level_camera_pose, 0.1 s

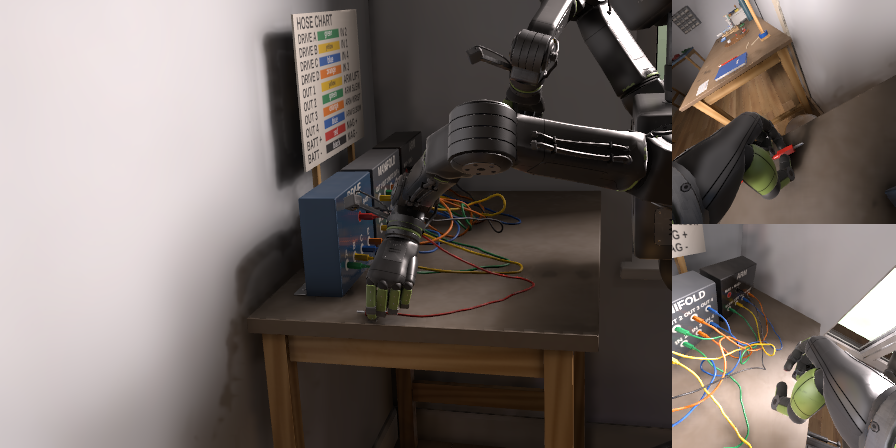R 314 283 1582, -22 97 7, 30 0 95, 9, tips 18 30 106, 18 64 108, 7 43 74, -10 40 66, -22 39 59. L 31 508 1274, -17 98 6, 30 0 95, 0, tips 18 -35 105, 19 -56 107, 6 -44 70, -10 -40 62, -21 -39 56. Base. Camera 504, -2 26 97, 100 7 0
R579571646478597507530500595009t500500500i500500500m500500500r500500500l500500500 L508627568483598506530500595000t500500500i500500500m500500500r500500500l500500500 B500500500

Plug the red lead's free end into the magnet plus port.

Rt500499500m500500499 Lt502487493i503514492m500500497r500500497l501499498
